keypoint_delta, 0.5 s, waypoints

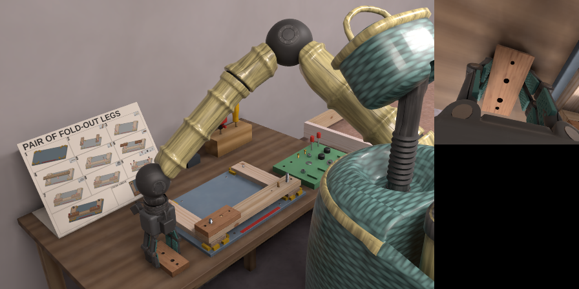R -193 840 1002, 0 100 0, 74 0 68, 58. Camera 862, -2 46 89, 100 5 0

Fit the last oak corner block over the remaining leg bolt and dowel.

R500490500514501512487501489
